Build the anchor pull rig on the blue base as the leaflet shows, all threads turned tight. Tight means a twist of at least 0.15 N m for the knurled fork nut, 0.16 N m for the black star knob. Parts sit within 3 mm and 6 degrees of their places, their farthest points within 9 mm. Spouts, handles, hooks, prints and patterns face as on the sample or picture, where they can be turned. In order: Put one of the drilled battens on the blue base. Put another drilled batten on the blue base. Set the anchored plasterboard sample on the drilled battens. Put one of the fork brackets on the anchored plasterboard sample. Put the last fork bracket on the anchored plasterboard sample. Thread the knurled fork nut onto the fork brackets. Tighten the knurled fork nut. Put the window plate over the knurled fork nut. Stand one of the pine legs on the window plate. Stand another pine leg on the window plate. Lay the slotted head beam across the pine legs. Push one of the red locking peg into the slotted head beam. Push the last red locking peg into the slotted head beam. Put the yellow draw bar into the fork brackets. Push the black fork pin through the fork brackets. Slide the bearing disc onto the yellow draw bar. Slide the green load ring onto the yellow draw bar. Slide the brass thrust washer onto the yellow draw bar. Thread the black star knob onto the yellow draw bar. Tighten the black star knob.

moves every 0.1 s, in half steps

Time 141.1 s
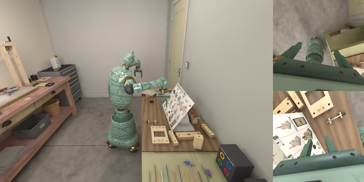C523 R552648496502598480404508527043e479600494 L499649724500600499581500441110e445617766

R514506374484482503500
R516510374486482502500e508506499
R516516376486482502500e518514497
R517522378484482503500e526518498
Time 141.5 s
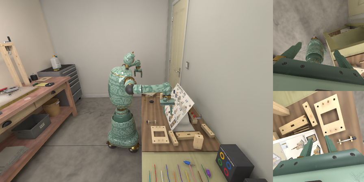C523 R556651465503595470401507511043e481600494 L499649724500600499581500441110e445617766

R515530378485482505500
R515538382487482504500
R516546384487482504500
R516552388487484504500
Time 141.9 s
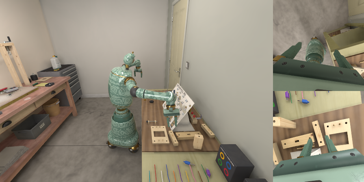C523 R559660439504592462400503497043e490607494 L499649724500600499581500441110e445618766

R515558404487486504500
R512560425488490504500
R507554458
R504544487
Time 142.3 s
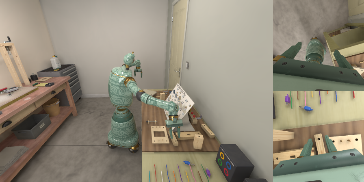C523 R561672426504590457400501491043e502618496 L499649724500600500581500441110e445618766

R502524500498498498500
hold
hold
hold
